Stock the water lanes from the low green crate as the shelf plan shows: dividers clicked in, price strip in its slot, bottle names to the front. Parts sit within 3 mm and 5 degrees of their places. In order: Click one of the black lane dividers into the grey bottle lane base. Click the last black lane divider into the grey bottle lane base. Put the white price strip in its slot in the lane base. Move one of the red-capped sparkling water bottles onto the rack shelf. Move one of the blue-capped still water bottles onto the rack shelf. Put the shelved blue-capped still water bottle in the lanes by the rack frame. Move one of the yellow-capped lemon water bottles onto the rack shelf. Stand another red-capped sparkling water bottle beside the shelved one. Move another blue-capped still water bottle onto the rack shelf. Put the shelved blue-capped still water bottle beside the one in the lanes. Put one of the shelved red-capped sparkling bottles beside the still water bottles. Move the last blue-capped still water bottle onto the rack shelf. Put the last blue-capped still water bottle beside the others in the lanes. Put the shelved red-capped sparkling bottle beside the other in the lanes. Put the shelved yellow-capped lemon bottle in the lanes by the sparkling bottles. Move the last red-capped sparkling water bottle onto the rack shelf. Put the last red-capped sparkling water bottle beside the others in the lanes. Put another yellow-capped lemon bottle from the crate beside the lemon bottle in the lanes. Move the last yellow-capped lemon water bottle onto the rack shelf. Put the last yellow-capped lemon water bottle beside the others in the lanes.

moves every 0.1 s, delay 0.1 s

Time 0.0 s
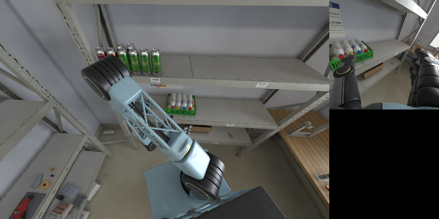C549 R526677367575518563566485426152t500408676i530590678m500590678r470590678e452552328 E481549

hold
R497511497497500504500t500503500i500497500m500497500r500497500
R493528494492500510500t500507500i500493500m500493500r500493500
R489540491488500514500t500510500i500490500m500490500r500490500
R488543490486500515500t500511500i500489500m500489500r500489500
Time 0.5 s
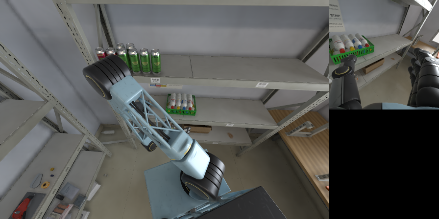C549 R524685366573528562567486427149t500412677i530585679m500585679r470585679e453552329 E481549

R486542488486500516500t500509499i500489499m500489499r500489499
R485540486486501516500t500508499i500489499m500489499r500489499
R481539484486500517500t500506499i500490499m500490499r500490499
R479537483486500517500t500506500i500490500m500490500r500490500
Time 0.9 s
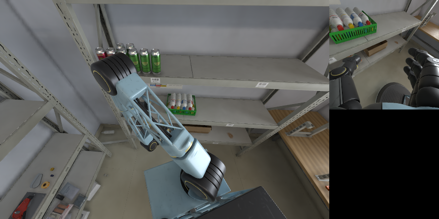C549 R518702360565554554570487429124t500423676i530571678m500571678r470571678e456552334 E481549

R478535480486500516500t500507500i500489500m500489500r500489500
R476533479486500516500t500508500i500488501m500488501r500488501
R474530478486500517500t500509500i500488500m500488500r500488500
R472527477486500517500t500510500i500488500m500488500r500488500
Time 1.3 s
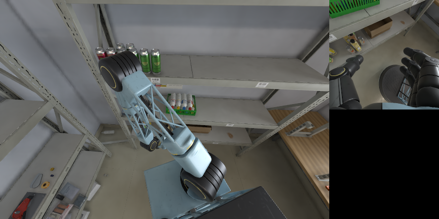C549 R509716353553573544572490431107t500429676i530560678m500560678r470560678e460552339 E481549

R472524475486500516500t500510500i500488500m500488500r500488500
R471524474486500516500t500510500i500488500m500488500r500488500
R478518480489500513500t500510500i500488500m500488500r500488500
R490508491494500507500t500510500i500488500m500488500r500488500
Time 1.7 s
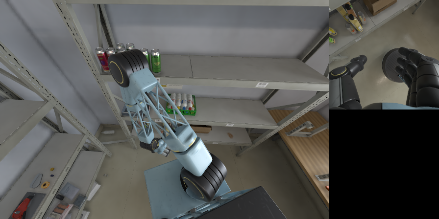C549 R496728341533591527574494433080t500441676i530544678m500544678r470544678e466552345 E481549

R498501498497500503500t500510500i500488500m500488500r500488500
Rt500511500i500488500m500488500r500488500
Rt500511500i500488500m500488500r500488500
Rt500512500i500488500m500488500r500488500
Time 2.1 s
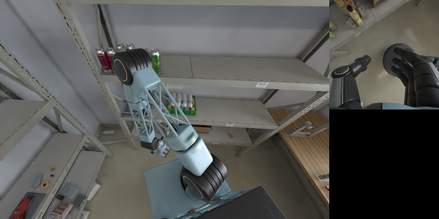C549 R494729340529593524574494433055t500452676i530530678m500530678r470530678e469553348 E481549

Rt500512500i500488500m500488500r500488500
Rt500512500i500495500m500495500r500495500
Rt500513500i500495500m500495500r500495500
Rt500513500
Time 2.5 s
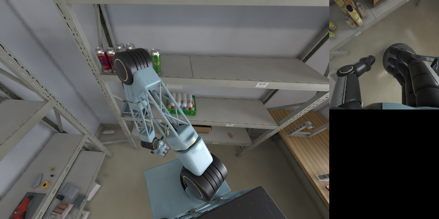C549 R494729340529593524574494433031t500465676i530519678m500519678r470519678e469552348 E481549

Rt500513500
Rt500502499
Rt500509496i500494498m500494498r500494498
Rt500503500i500499500m500499500r500499500
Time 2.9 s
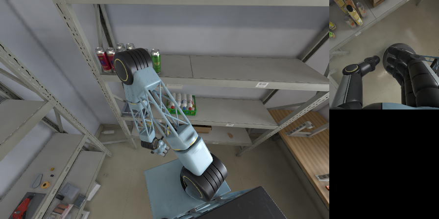C549 R494729340529593524574494433018t500476676i530517678m500517678r470517678e469552348 E481549

Rt500504500 B500500503
B500500510
Rt500502500i500499500m500499500r500499500 B501500520
Rt500508497i500496498m500496498r500496498 B501500531
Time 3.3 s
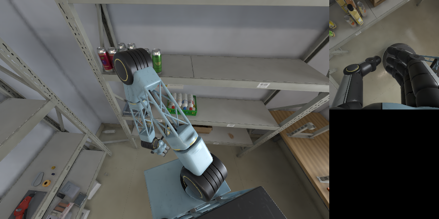C549 R494729340529593524574494433012t500480675i530515678m500515678r470515678e469552349 E481549

R499500500t500501501i500501500m500501500r500501500 B501500541
Rt500500501 B501500550
B501500557
B501500564
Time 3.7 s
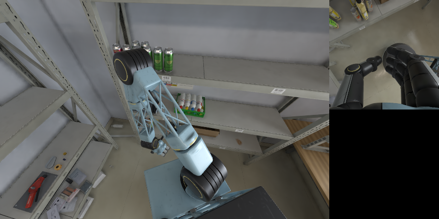C549 R494729340529593524574494433010t500482675i530515678m500515678r470515678e471552350 E481549

B502500570
R500499499 B502500576
B502500579
B502500580
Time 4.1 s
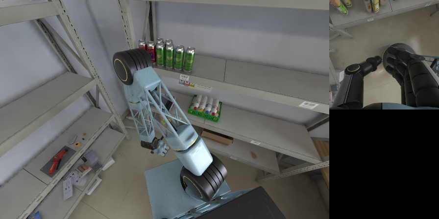C549 R494729340529593524574494433011t500481676i530516678m500516678r470516678e472552350 E481549

B502500580
B502500579
R500500500 B502500576
B502500572
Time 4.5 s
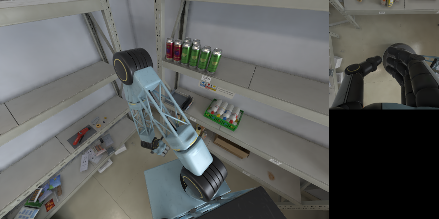C549 R494729340529593524574494433011t500481676i530516678m500516678r470516678e471552350 E481549

B501500567
B501500561
B501500553
B501500544
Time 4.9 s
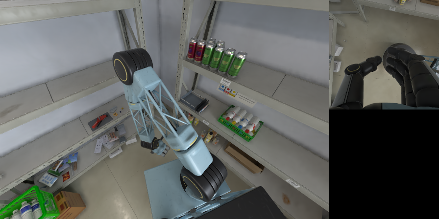C549 R494729340529593524574494433011t500481676i530516678m500516678r470516678e471552349 E481549

B501500534
R501500500 B501500524
B501500514
R501500501 B503500504
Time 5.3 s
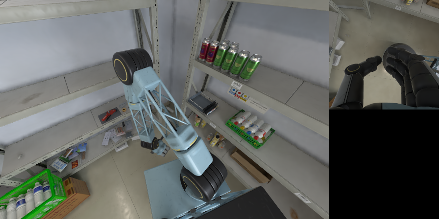C549 R494729340529593524574494433011t500481676i530516678m500516678r470516678e469552348 E481549

R501500501 B511500497
B524500492
R500501502 B537500488
B549499485
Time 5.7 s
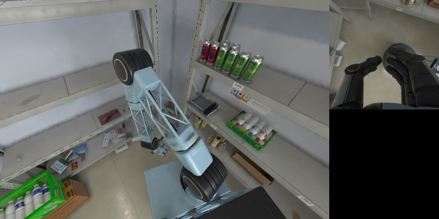C549 R494729341529593524574494433011t500481676i530516678m500516678r470516678e469552347 E481549

B558499482
B564499481
B566499481
B565499480
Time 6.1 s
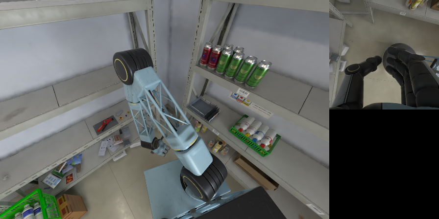C549 R494729340529593524574494433011t500481676i530516678m500516678r470516678e469552345 E481549

B562499481
B555499483
B545499486
B533500490
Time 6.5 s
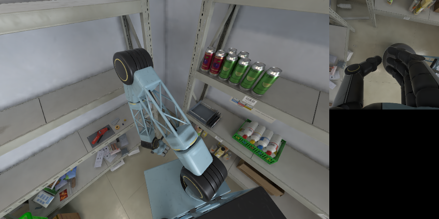C549 R494729340529593524574494433011t500481676i530516678m500516678r470516678e469552345 E481549

B519500495
B507500496
B499500491
B496500483
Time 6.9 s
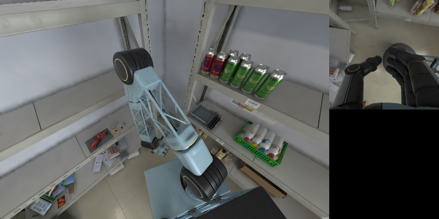C549 R494729340529593524574494433011t500481676i530516678m500516678r470516678e469552348 E481549

B495500472
R501500501 B494500462
B492500453
B490500445
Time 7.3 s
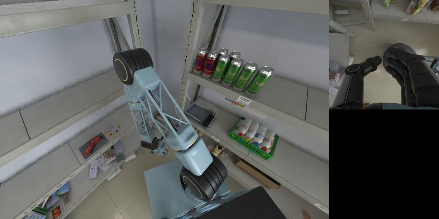C549 R494729340529593524574494433011t500481676i530516678m500516678r470516678e468552347 E481549

B489500438
B488501431
B488501426
R501500500 B487501423
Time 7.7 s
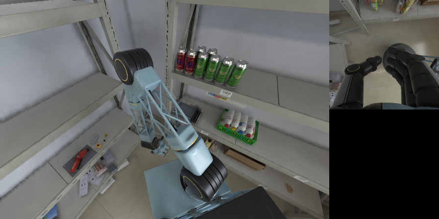C549 R494729340529593524574494433011t500481676i530516678m500516678r470516678e467552347 E481549

R501500500 B487501421
B486501419
B487501420
B487501422
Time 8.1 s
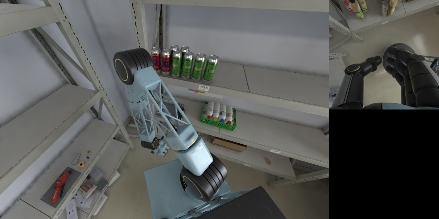C549 R494729340529593524574494433011t500481676i530516678m500516678r470516678e466552347 E481549

B487501425
B488501429
B489501434
B490501441
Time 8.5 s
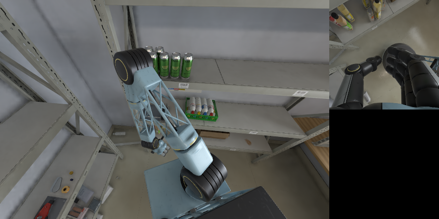C549 R494729340529593524574494433011t500481676i530516678m500516678r470516678e467552348 E481549

B491500449
B493500458
B495500467
R499500500 B496500476
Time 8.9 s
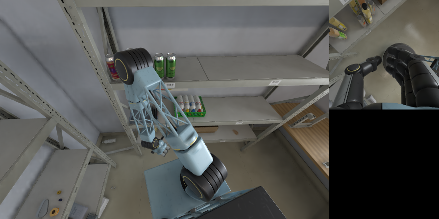C549 R494729340529593524574494433011t500481676i530516678m500516678r470516678e468552348 E481549

B498500486
R499500499
hold
hold
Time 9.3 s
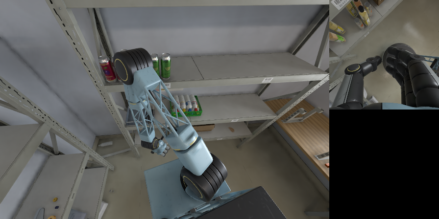C549 R494729340529593524574494433011t500481676i530516678m500516678r470516678e469552348 E481549

hold
hold
R500502500
R500505500e500505500
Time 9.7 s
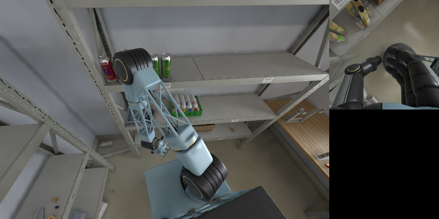C549 R494729340529593524574494433011t500481676i530516678m500516678r470516678e469552348 E481549

R500510500e501509499
R500514500e501513499
R500517500e500517499
R500521500e499521501
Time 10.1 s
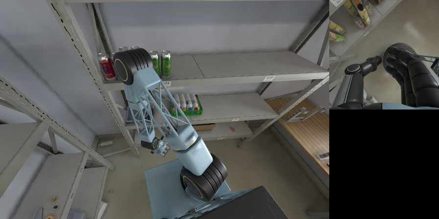C549 R494729340529593524574494433011t500481676i530516678m500516678r470516678e469552349 E481549

R501525500e499526503
R501527500e499528505
R501525500e499526503
R500522500e500523501
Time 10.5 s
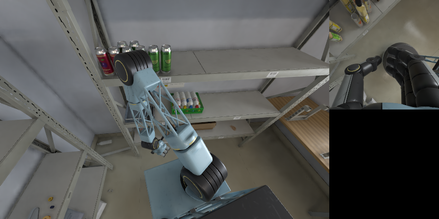C549 R494731340529593524574494433011t500481676i530516678m500516678r470516678e468553350 E481549

R500521500e500521500
R500520500e501520499
R500521500e500520499
R500522500e500522500
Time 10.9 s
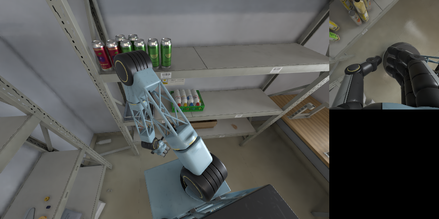C549 R494731340529593524574494433011t500481676i530516678m500516678r470516678e468553350 E481549

R500521500e500521500
R500520500e501520499
R500521500e500521500
R501522500e500522500
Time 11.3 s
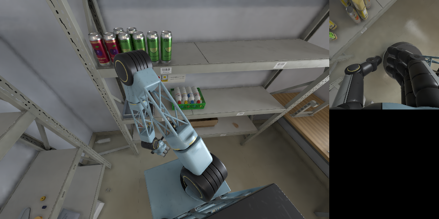C549 R494731340529593524574494433011t500481676i530516678m500516678r470516678e468553350 E481549

R500523500e500523501
R500522500e500522500
R500520500e500520499
R500520500e500519499
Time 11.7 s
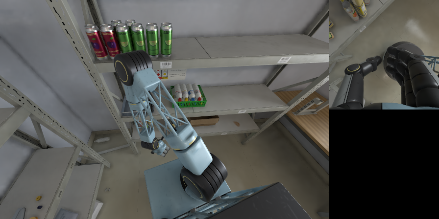C549 R494731340529593524574494433011t500481676i530516678m500516678r470516678e468554350 E481549

R501521500e500522500
R500521500e500521500
R500521500e500522501
R500520500e500521500
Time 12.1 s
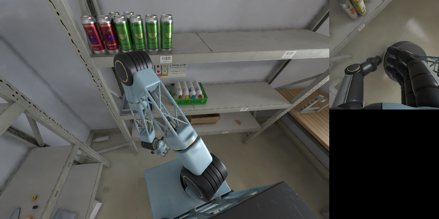C549 R494731340529593524574494433011t500481676i530516678m500516678r470516678e468555350 E481549

R500519500e501519499
R500521500e501521500
R500522500e500522500
R500522500e500522500
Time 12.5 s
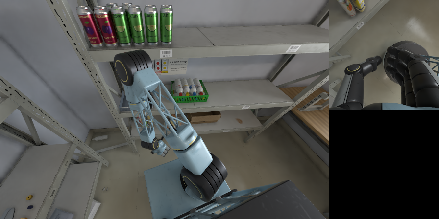C549 R494731340529593524574494433011t500481676i530516678m500516678r470516678e468553350 E481549

R500521500e500520499
R501522500e500522500
R501522500e500522500
R500521500e501521500
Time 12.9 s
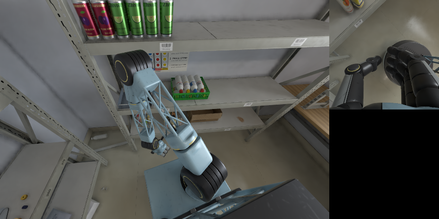C549 R494731340529593524574494433011t500481676i530516678m500516678r470516678e468553350 E481549

R500518500e502518498
R500515500e502514495
R500511500e501510496
R500506500e501506498
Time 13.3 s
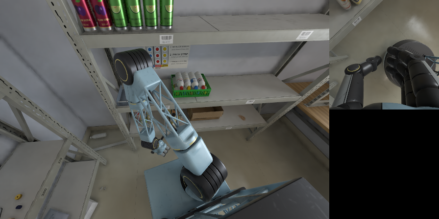C549 R494729340529593524574494433011t500481676i530516678m500516678r470516678e469552349 E481549

hold
hold
hold
E501495
E505477
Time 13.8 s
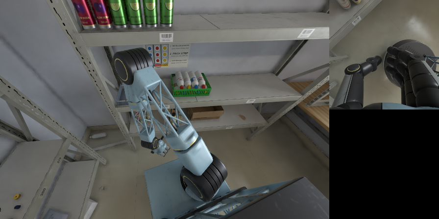C549 R494729340529593524574494433011t500481676i530516678m500516678r470516678e469552348 E481549

E510453
E514438
E512445
hold
